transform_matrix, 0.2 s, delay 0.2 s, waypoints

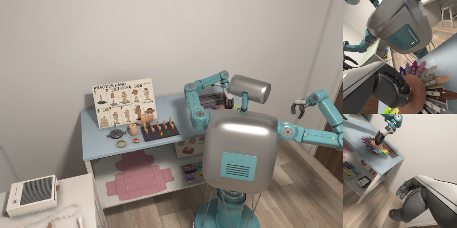R 399 -344 165, -1 0 -100, 86 51 -1, 40, tips 15 20 125, 24 75 125, 7 74 125. L 520 96 90, 0 0 -100, 78 63 0, 30, tips 16 -21 125, 24 -67 126, 6 -66 125. Base. Camera -1191 83 1221, 79 20 -58, 23 -97 -2
right matrix: -0.513 0.858 -0.007 0.399 0.858 0.513 -0.003 -0.344 0.001 -0.007 -1.000 0.165; gripper: 0.040; thumb: 0.015 0.020 0.125; index: 0.024 0.075 0.125; middle: 0.007 0.074 0.125
left matrix: -0.631 0.776 0.004 0.520 0.776 0.631 -0.002 0.096 -0.004 0.002 -1.000 0.090; gripper: 0.030; thumb: 0.016 -0.021 0.125; index: 0.024 -0.067 0.126; middle: 0.006 -0.066 0.125
base: 0.000 0.000 0.000

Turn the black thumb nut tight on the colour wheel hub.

right matrix: -0.506 0.863 0.000 0.399 0.863 0.506 0.001 -0.344 0.001 0.000 -1.000 0.165; thumb: 0.015 0.019 0.125; index: 0.024 0.074 0.126
left matrix: -0.889 0.457 0.005 0.521 0.457 0.889 0.001 0.097 -0.004 0.003 -1.000 0.089; gripper: 0.031; thumb: 0.015 -0.023 0.125; index: 0.024 -0.069 0.126; middle: 0.006 -0.069 0.125
base: 0.000 0.001 0.001
